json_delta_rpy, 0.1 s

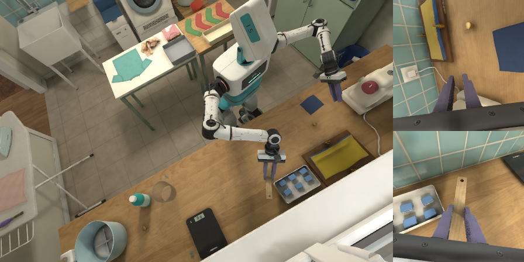R 600 -355 124, 44 -43 -79, -71 -71 0, 27. L 555 267 135, 69 -15 -71, -69 16 -71, 20. Base. Camera 611 -614 1230, -41 12 -90, 63 75 -18

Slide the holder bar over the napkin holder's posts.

{"right": {"position": {"x": 0.9, "y": 4.8, "z": 2.8}, "rotation": {"roll": -0.5, "pitch": -0.5, "yaw": 2.0}, "grip": 0.10}}
